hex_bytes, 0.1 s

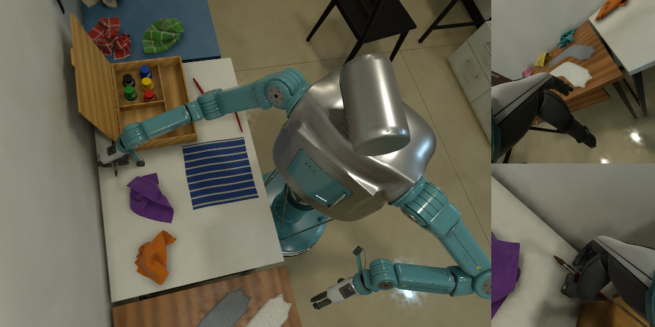R -332 1273 470, 0 100 0, -98 0 -21, 11, tips 17 28 106, 18 66 107, 6 43 74. L 420 1182 26, 0 100 1, 84 -1 54, 96, tips 15 12 123, 21 -106 124, 4 -106 125. Base. Camera 1275, 11 92 36, 99 -12 0

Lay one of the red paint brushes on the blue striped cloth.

8007FF813800800800E3C800800800800800800800800800800800800800800800000800800800800800800800800800800800800
